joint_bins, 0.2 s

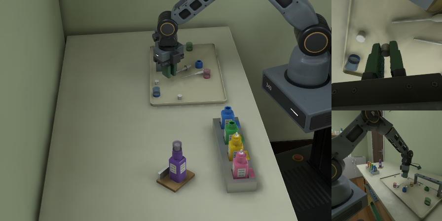R joints 23 35 96 0 49 51, 507 -190 49, 0 0 -100, -96 -27 0, 14. Torso joints 408. Base. Camera 1086 1373 1082, -27 -76 -58, -93 36 -3

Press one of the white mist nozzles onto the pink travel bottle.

116 110 135 128 138 109 0 128 128 128 128
